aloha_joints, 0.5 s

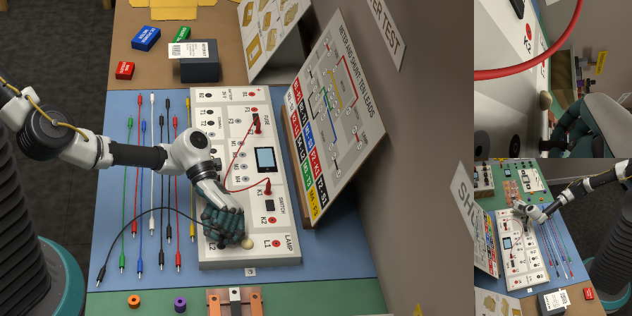R joints -4 51 52 -9 -76 63, 144 -790 46, -66 -27 -70, 17 -96 21, 0, tips 14 38 105, 18 58 109, 7 45 63, -10 43 56, -22 42 51. Torso joints 462. Base. Camera -555 -1285 1131, 60 40 -69, 58 -82 3
[-0.073, 0.894, 0.914, -0.149, -1.326, 1.103, 0.00, 0.014, 0.038, 0.105, 0.018, 0.058, 0.109, 0.007, 0.045, 0.063, -0.010, 0.043, 0.056, -0.022, 0.042, 0.051, 0.462, 0.000, 0.000, 0.000]

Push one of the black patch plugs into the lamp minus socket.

[-0.280, 0.933, 1.052, -0.138, -1.184, 1.155, 0.00, 0.022, 0.064, 0.084, 0.025, 0.029, 0.085, 0.007, 0.045, 0.062, -0.010, 0.043, 0.056, -0.021, 0.042, 0.051, 0.462, 0.000, 0.000, 0.000]
